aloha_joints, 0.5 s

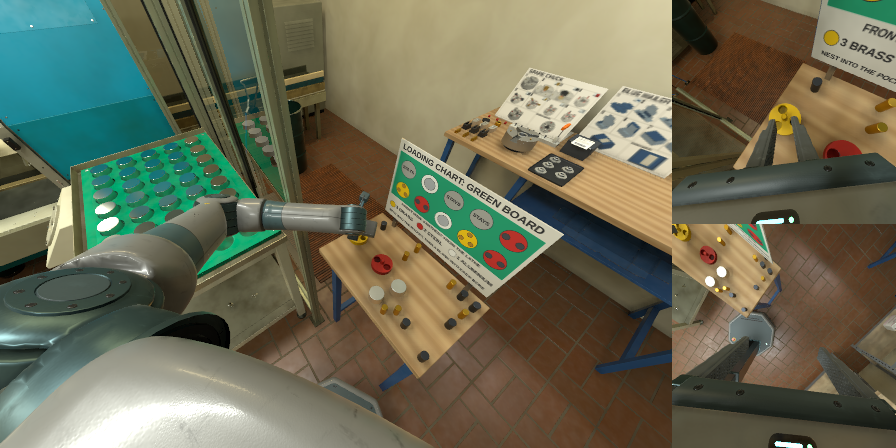R joints 130 76 -95 139 -57 104 -113, 333 -361 484, 0 0 -100, 0 -100 0, 128. L joints 50 36 -77 108 23 -82 80, 645 186 83, 54 9 -84, 16 -99 0, 28. Torso joints 943. Base. Head 25 50. Camera 125 31 764, 58 27 -77, 42 -91 0
[0.868, 0.629, -1.338, 1.881, 0.408, -1.433, 1.400, 0.22, 2.277, 1.319, -1.663, 2.426, -1.002, 1.812, -1.971, 1.00, 0.943, 0.000, 0.000, 0.000, 0.437, 0.871]

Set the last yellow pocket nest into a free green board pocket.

[0.840, 0.594, -1.340, 1.735, 0.381, -1.318, 1.364, 0.22, 2.277, 1.320, -1.663, 2.427, -1.001, 1.812, -1.971, 1.00, 0.943, 0.000, 0.000, 0.000, 0.437, 0.872]
